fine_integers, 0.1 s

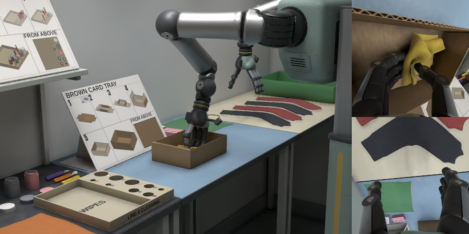R 581 -225 155, 0 0 -100, -99 -17 0, 126, tips 0 -76 145, 23 75 146, 0 74 146, -23 75 146. L 375 317 33, -8 42 -90, -17 89 43, 16, tips 0 17 145, 23 -16 146, 0 -16 147, -23 -16 146. Base. Camera -1010 1658 646, 71 -65 -25, -68 -74 -1
58147,-22500,15464,23977,-20289,91,12610,0,-7611,14507,2303,7460,14637,0,7409,14634,-2303,7456,14628,37505,31675,3299,2813,-30066,-6798,1571,0,1744,14502,2303,-1597,14650,0,-1596,14651,-2303,-1601,14644,0,0,0

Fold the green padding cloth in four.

58142,-22491,15476,23982,-20295,83,12610,0,-7544,14503,2303,7463,14665,0,7448,14619,-2303,7459,14655,37500,31637,3428,2808,-30064,-6802,2124,0,2031,14501,2303,-1771,14643,0,-1783,14628,-2303,-1778,14638,0,2,-3
